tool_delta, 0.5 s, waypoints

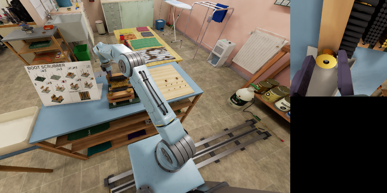R -274 515 626, 0 100 0, 66 0 -75, 39. Base. Head -19 52. Camera 665, 0 78 62, 100 0 0

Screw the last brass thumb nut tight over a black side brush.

R505494501500500454461 B500500500
